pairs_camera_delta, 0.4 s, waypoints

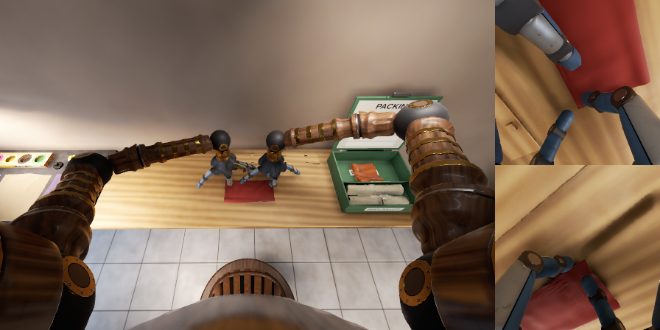R 114 71 970, 1 58 81, 17 80 -57, 24, tips 0 -22 179, 146 0 158, 0 21 178, -146 0 157. L -102 70 970, 2 58 81, 34 76 -55, 23, tips 0 22 179, 146 0 157, 0 -21 179, -145 0 158. Base. Head 0 56. Camera 872, 0 -55 -83

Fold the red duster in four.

R: position x=+0 y=-17 z=+10 rotation rx=+3.5 ry=-0.7 rz=+0.4 grip=+8 thumb thumb_x=+0 thumb_y=-3 thumb_z=+0 index index_x=+0 index_y=+0 index_z=+0 middle middle_x=+0 middle_y=+4 middle_z=+0 ring ring_x=+0 ring_y=+0 ring_z=+0 | L: position x=-1 y=-14 z=+9 rotation rx=+3.8 ry=-1.0 rz=+0.6 grip=+8 thumb thumb_x=+0 thumb_y=+4 thumb_z=+0 index index_x=+0 index_y=+0 index_z=+0 middle middle_x=+0 middle_y=-4 middle_z=+0 ring ring_x=+0 ring_y=+0 ring_z=-1 | base forward=+0 left=+0 turn_left=+0.0
